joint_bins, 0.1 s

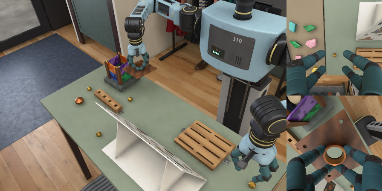R joints 88 103 -82 138 -85 94 72, 303 -358 184, 1 0 -100, -80 59 0, 32, tips 19 -23 131, 19 25 131, -19 8 127, -19 -7 127. L joints 99 64 -84 97 -84 103 -55, 476 323 251, 0 0 -100, 0 -100 0, 34, tips 19 25 131, 19 -25 131, -19 -25 131, -19 25 131. Torso joints 727. Base. Camera 903 434 895, -45 -59 -67, -74 67 -10

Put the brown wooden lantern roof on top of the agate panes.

129 143 131 123 130 132 108 40 128 128 128 128 128 128 128 128 128 128 128 128 128 128 128 128 128 128 128 77 128 128 128 128 128 128 128 128 128 128 128 128 128 128 128 128
